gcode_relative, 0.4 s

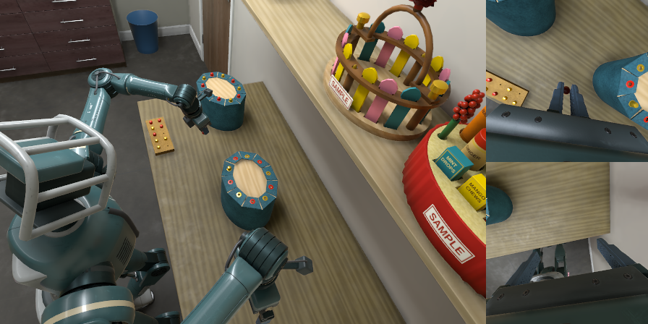R 385 -288 413, 0 0 -100, 0 -100 0, 110. L 457 368 213, 31 11 -94, 32 -95 -1, 13. Base. Camera 263 -437 1080, 26 56 -79, 94 -33 7

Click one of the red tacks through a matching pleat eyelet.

T2 G91 G1 X53.3 Y-80.6 Z5.1 A0.2 B0.0 C-8.5 S0.4
